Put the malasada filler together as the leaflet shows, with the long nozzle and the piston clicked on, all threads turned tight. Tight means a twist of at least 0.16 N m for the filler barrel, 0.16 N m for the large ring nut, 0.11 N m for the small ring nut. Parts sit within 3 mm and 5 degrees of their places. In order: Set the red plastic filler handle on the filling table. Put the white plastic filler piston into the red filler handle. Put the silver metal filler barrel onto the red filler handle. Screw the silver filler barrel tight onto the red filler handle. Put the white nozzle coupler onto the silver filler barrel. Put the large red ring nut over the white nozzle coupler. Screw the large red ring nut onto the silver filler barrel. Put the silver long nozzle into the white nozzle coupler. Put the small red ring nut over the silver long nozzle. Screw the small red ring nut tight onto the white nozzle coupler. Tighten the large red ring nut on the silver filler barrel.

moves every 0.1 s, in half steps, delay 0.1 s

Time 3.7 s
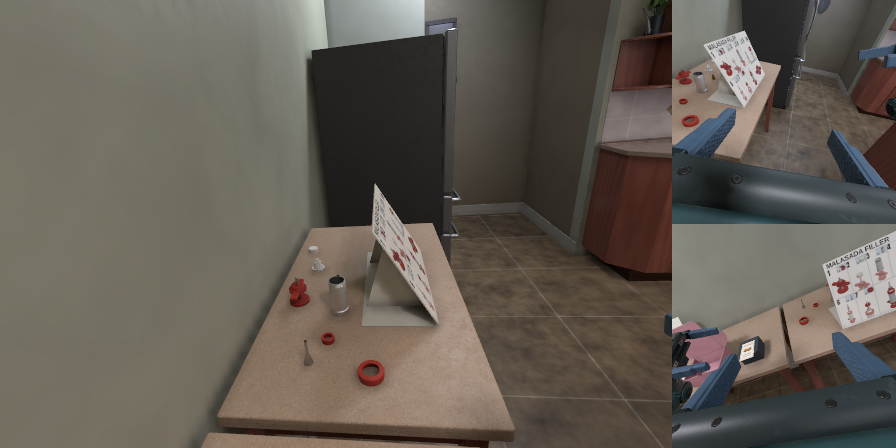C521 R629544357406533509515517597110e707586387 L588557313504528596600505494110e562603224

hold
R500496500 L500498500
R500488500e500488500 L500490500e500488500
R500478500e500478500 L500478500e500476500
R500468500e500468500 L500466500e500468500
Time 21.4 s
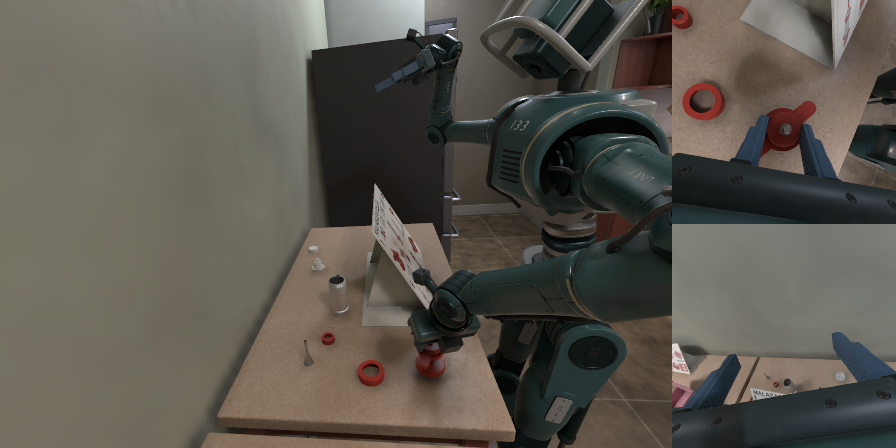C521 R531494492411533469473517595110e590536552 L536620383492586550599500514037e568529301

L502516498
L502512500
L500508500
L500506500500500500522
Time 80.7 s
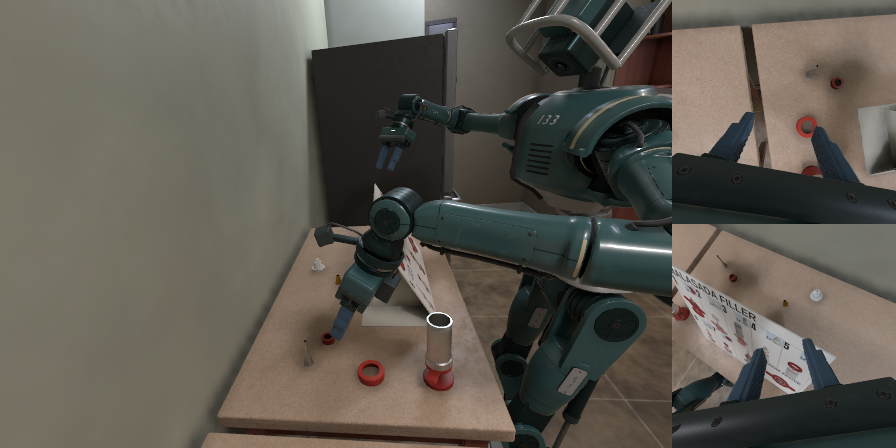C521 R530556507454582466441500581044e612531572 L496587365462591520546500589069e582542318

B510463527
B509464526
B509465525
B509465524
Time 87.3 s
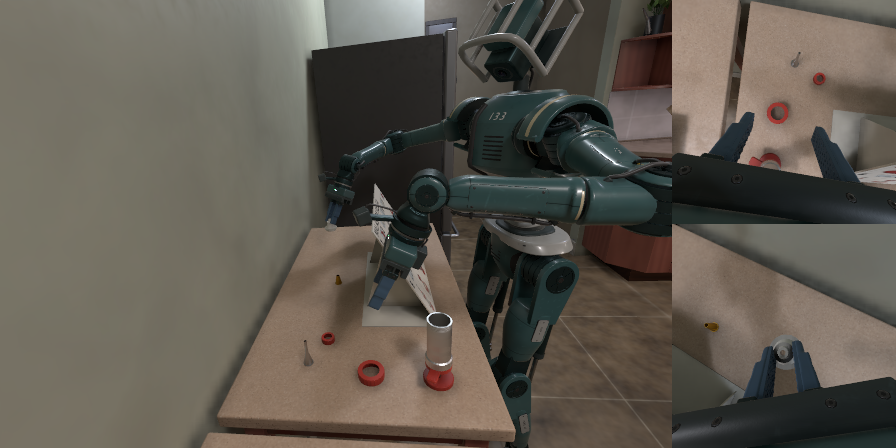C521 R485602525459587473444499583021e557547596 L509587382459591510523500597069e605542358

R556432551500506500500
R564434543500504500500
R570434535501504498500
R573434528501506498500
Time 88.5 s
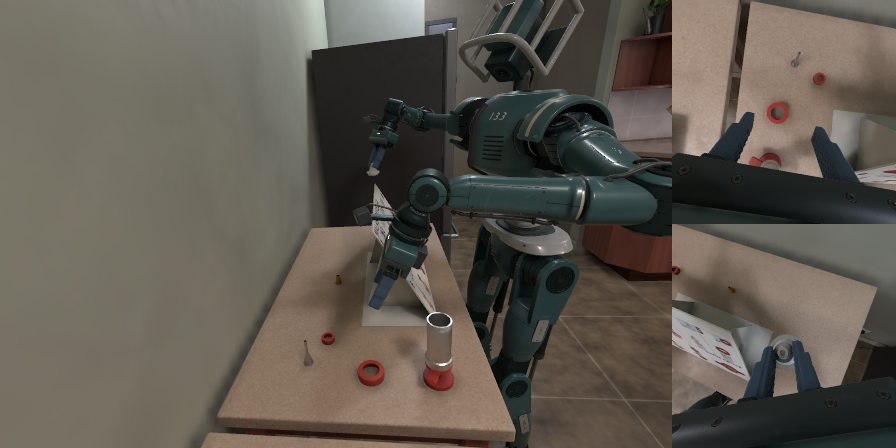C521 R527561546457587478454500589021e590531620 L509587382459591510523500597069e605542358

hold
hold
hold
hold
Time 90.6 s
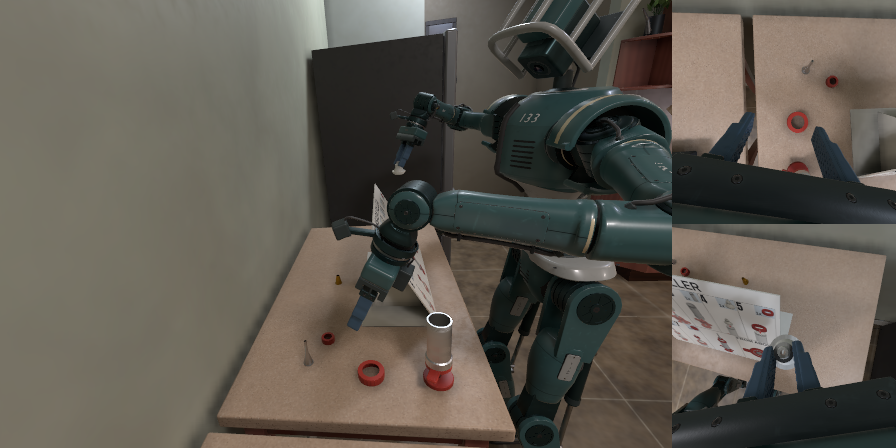C521 R548560528454587485469500595021e622531590 L500587369461591517539500592069e591542329

B492538475
B492539474
B492539473
B492539474
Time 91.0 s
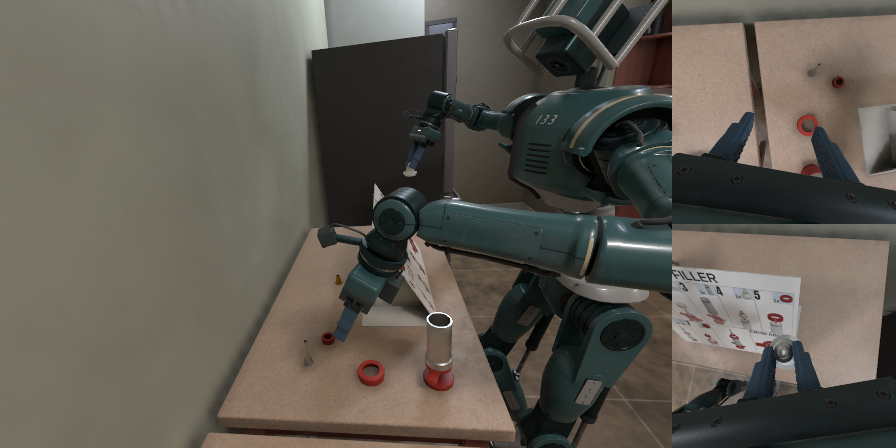C521 R555560518453587489477500597021e634531574 L496587363462591520546500589069e582542316

B493538475
B493537475
B493537475
B493536475
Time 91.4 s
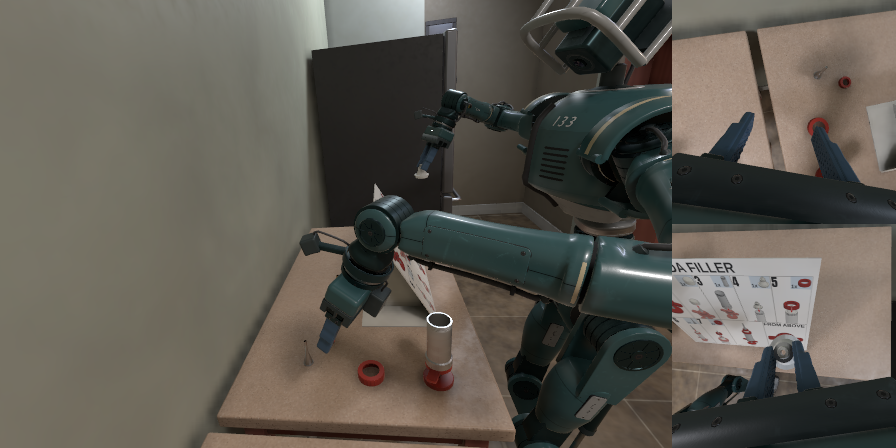C521 R562559507452587492485500599021e645531557 L490587357464591523553500585069e573542303

B493535477
B493533478
B493531479
B494529480
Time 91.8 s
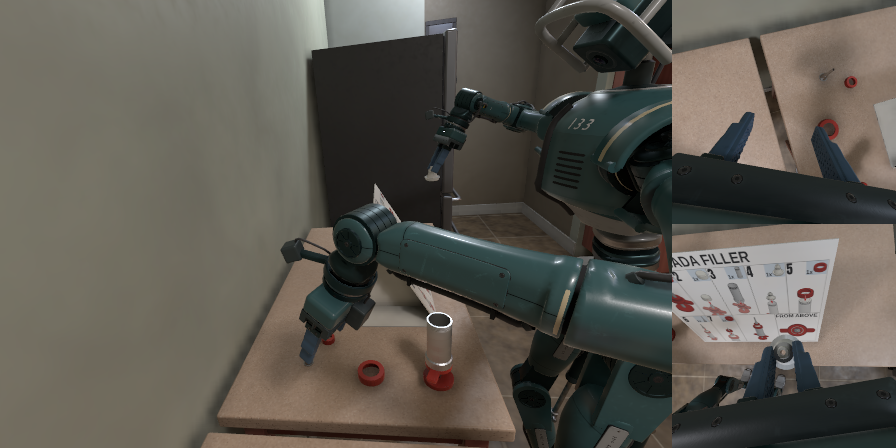C521 R567559496452587496492500600021e654531540 L485587352466591525559500581069e563542293

B495527482
B495525483
B495523484
B496520486
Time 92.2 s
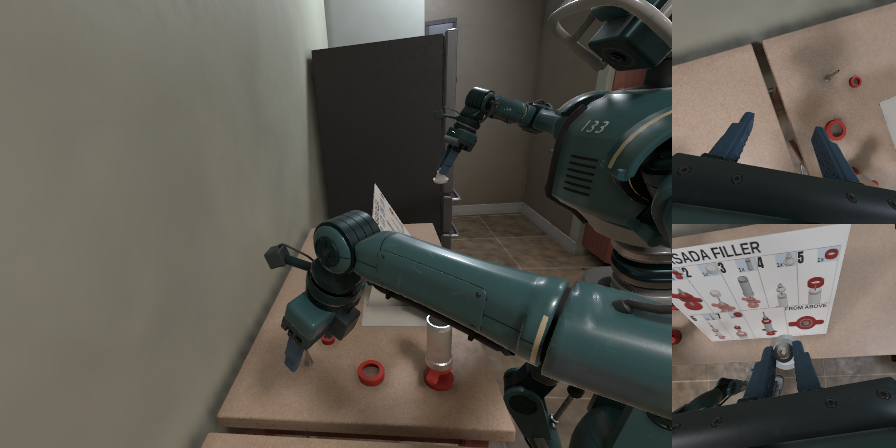C521 R571560488452587499498500600021e660531527 L480587349467591527563500577069e555542285

B496517489
B497514491
B498511492
B498508494
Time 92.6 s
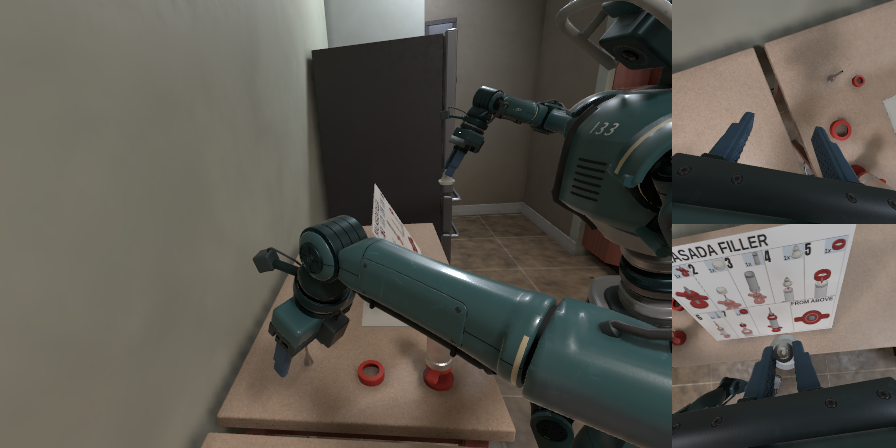C521 R573559482452587501501500600021e663531518 L477587347468591528566500575069e550542280

B498506496
hold
hold
hold
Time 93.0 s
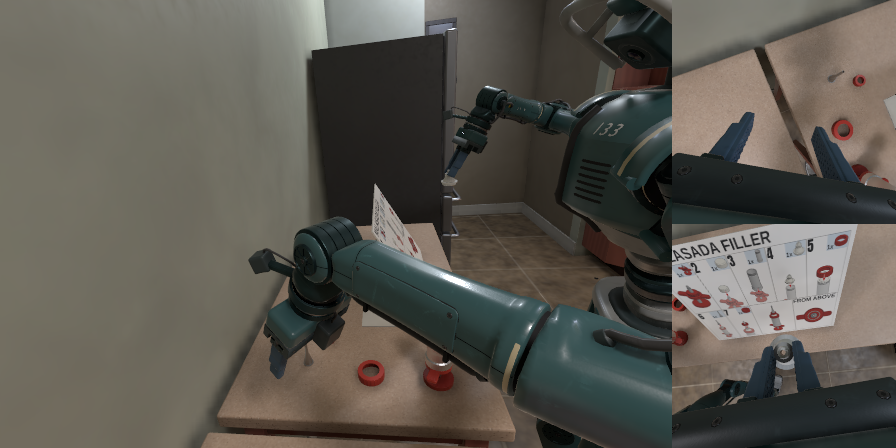C521 R574559480452587501503500600021e665531515 L476587346469591529567500574069e548542278

hold
hold
R488506481500496500500
R472514462500492500500
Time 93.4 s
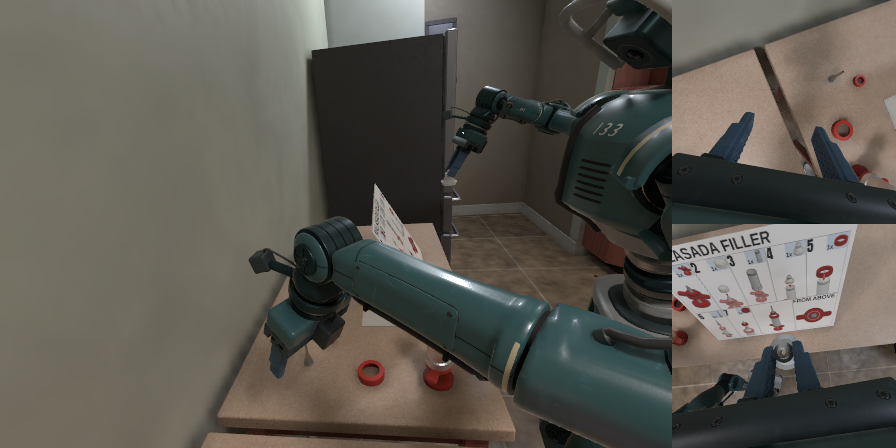C521 R574559481452587501503500600021e665531515 L476587347469591529567500574069e548542279

R457520446500490498500
R447522433500488498500
R444526421502486500500
R448526415500486500500
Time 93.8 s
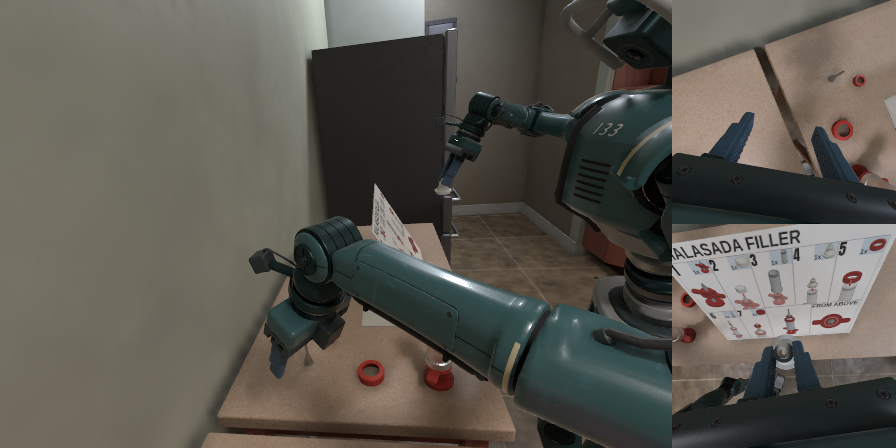C521 R566564469453588497495500600021e649532516 L476587347469591529567500574069e548542279

R457524410500486500500e396504482
R469526403500486500500e399502473
R480526399500486500500
R488526399500486500500
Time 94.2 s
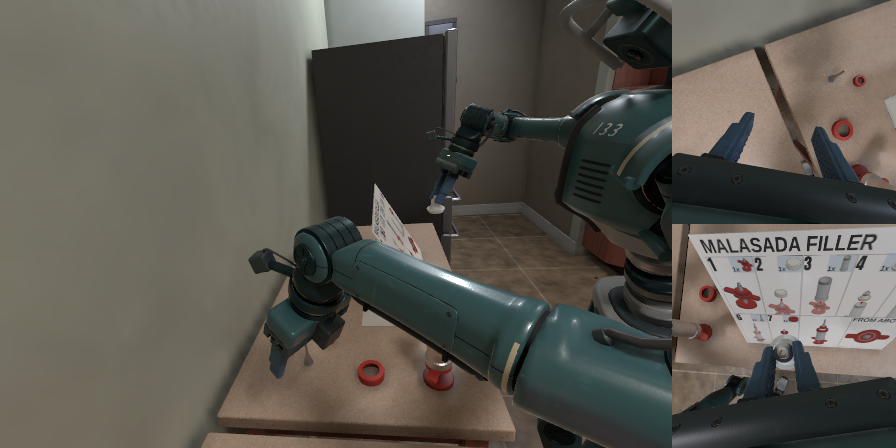C521 R556569449454588493484500599021e625533513 L476587347469591529567500574069e548542279

R496526398500486502500
R500528398500486500500
R500528398500484500500
R498530400498484500500
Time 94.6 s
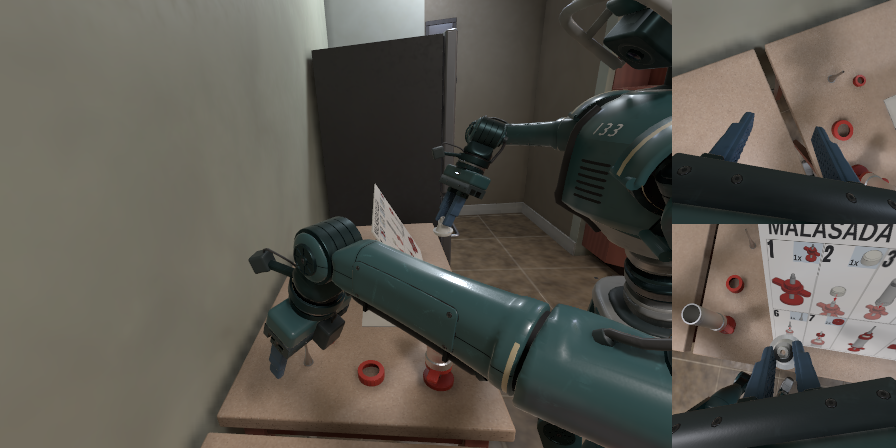C521 R555575426455588488474500596021e605536503 L476587347469591529567500574069e548542279

R488530401498484500500e429512430
R479528402500484502500
R473528402500484502500
R473528402498484502500
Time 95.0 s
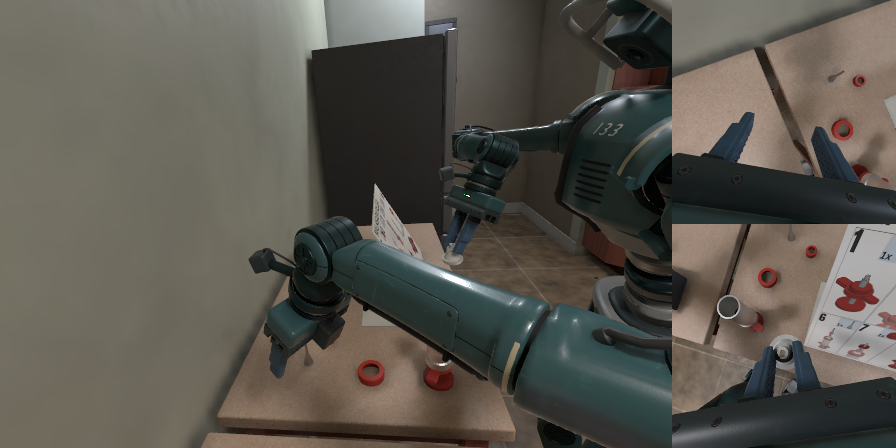C521 R553582403456588482462500592021e588540487 L476587347469591529567500574069e548542279

R473526410498484502500
R476526422498486500500
R485528447498492500500
R492530475498496502500
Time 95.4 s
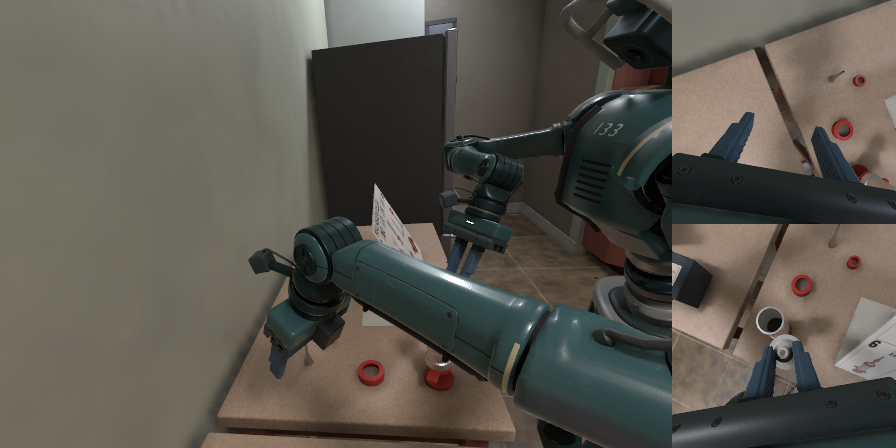C521 R548588383458588477451500587021e579544471 L476587346469591529567500574069e548542279

R497518492
hold
hold
hold
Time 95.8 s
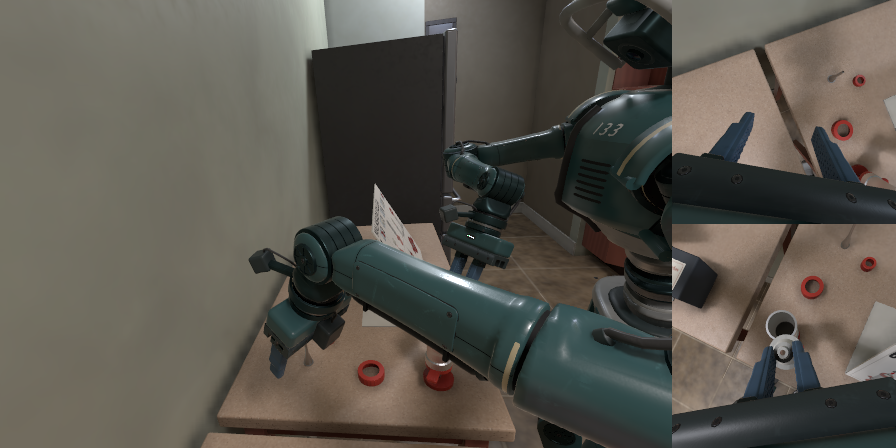C521 R547592380458587475450500587021e578546468 L476587347469591529567500574069e548542279

R487502495
R477502488
R470502483
R470502481
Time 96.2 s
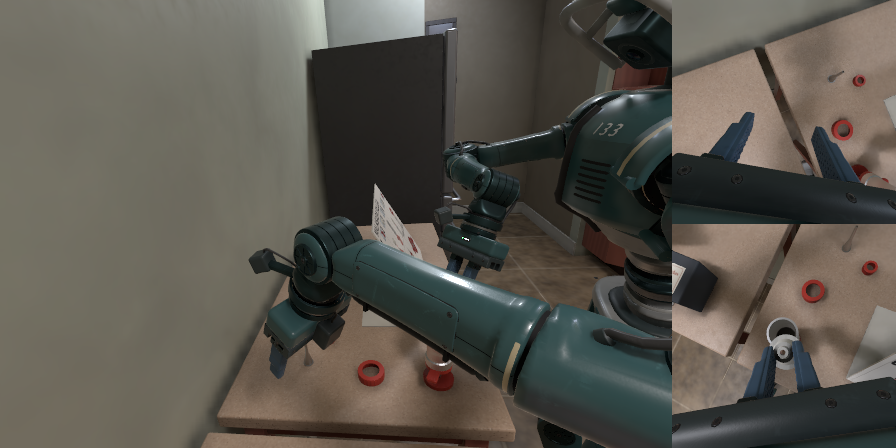C521 R543592378458587475450500587021e578546466 L476587347469591529567500574069e548542279

R476500484
R483500490
R489506495500500500500
R498510498
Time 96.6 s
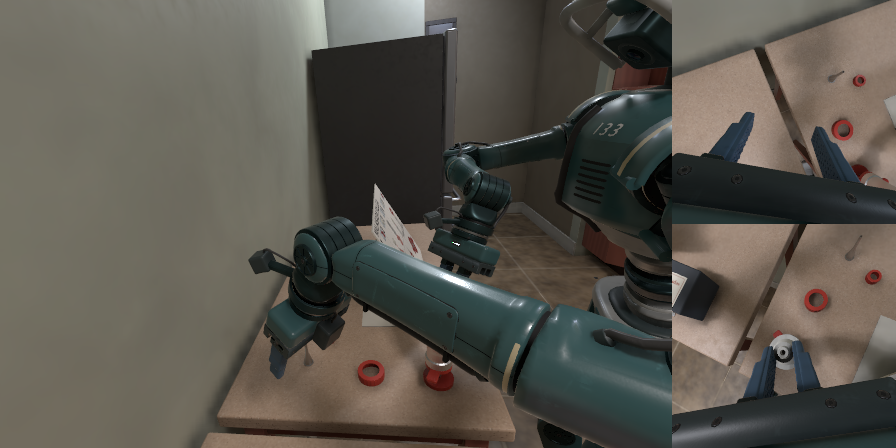C521 R538593375458587475450500587021e576546462 L476587346469591529567500574069e548542279

R500510500
R500510502
hold
R500502500
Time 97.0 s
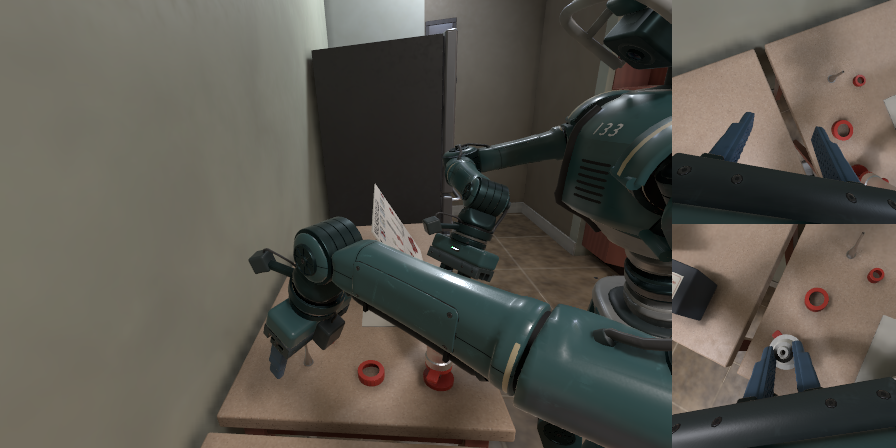C521 R538595375458587475450500587021e576547462 L476587347469591529567500574069e548542279

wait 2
R500502500
R500504500
R500504500
R500504500500500500521
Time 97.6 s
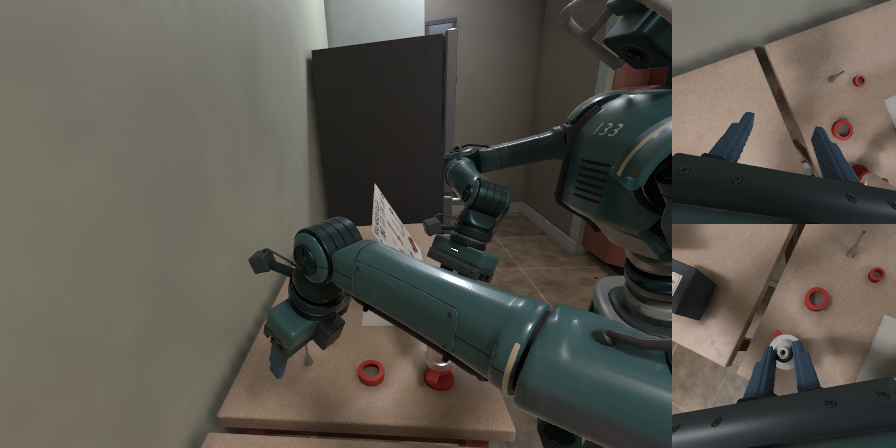C521 R538596375458587475450500587021e576548462 L476587347469591529567500574069e548542279

hold
hold
R500500500
hold
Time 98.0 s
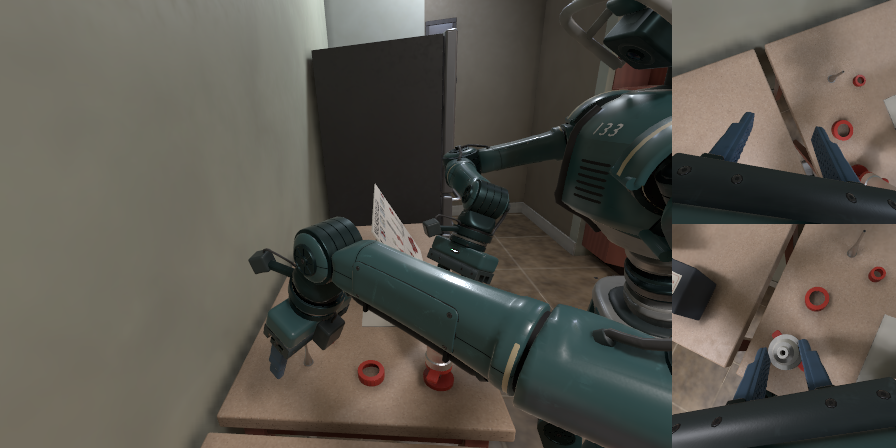C521 R538596375458587475450501587040e576548462 L476587347469591529567500574069e548542279

hold
R500496500 L502502502500496498500
R500478500 L509514513503480492500
R502462502498498500500 L521530526508460481503
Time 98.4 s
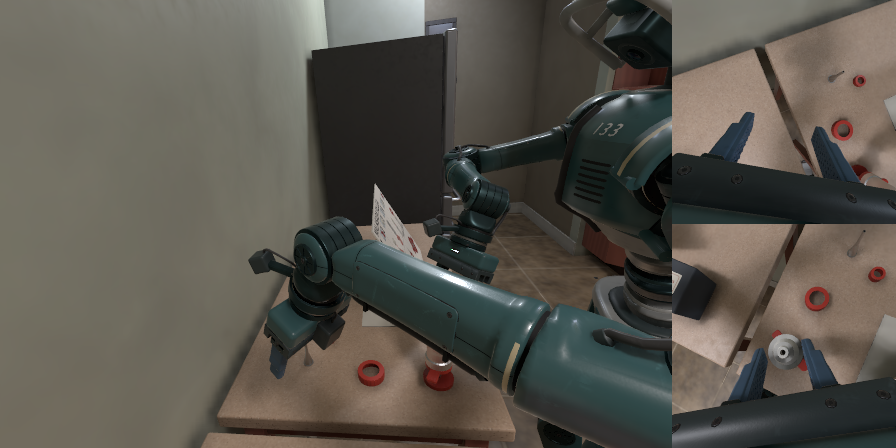C521 R538596375458587475450500587042e576548462 L476587347469591528566499575069e548542279

R509472513491486507500 L532546539509438473500
R515498527481474514500 L539558551511420467503
R520536536474466521500e557542595 L546564558511410465500
R524568538472462525500 L548566560509404465500
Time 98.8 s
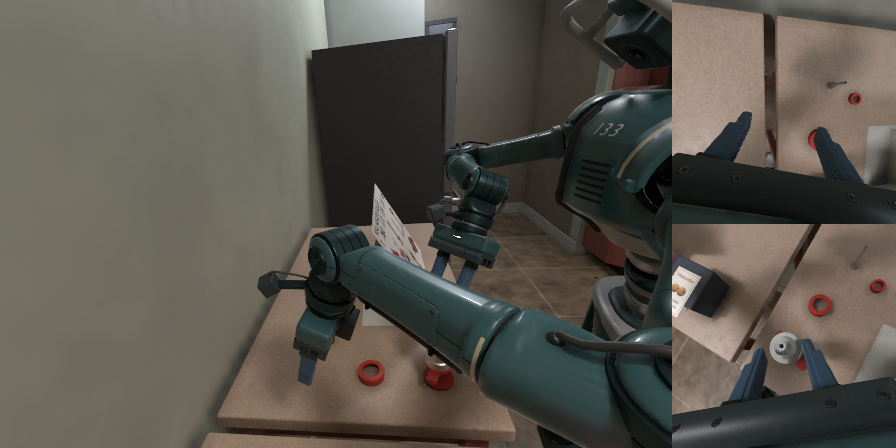C521 R540591377457583465441504581042e580548471 L483596355476594522526484595075e544547284

R526580538472462525500 L548568560505400467500
R526580538474466527500 L548568558501398470504
R525574534476470526500 L550568558499398472500
R523566528478474524500e554520537 L548566558498398476500
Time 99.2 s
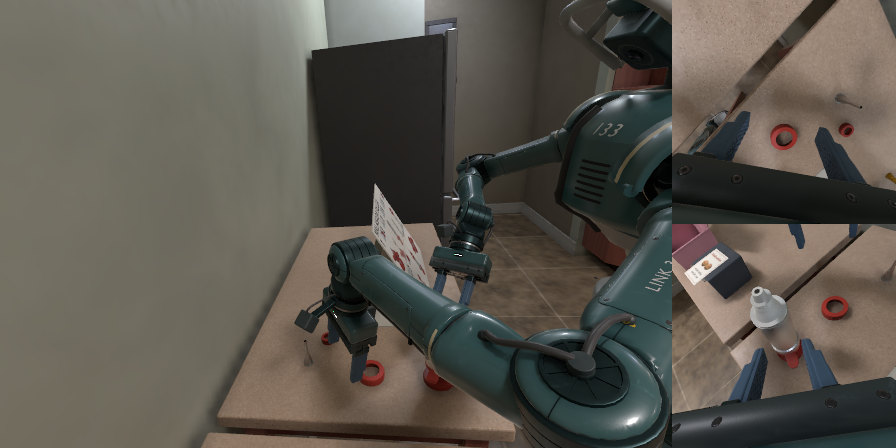C521 R546607386456564437420505560042e598561490 L494611368487598512450483585079e538556296

R512552519485484515500e528510517 L543562554494404480500
R505538510493494507500e512510503 L539556549493414485500
R502520502e504506498 L525546532495432490500
R500506500500500500500e500502498 L513536515497452494503
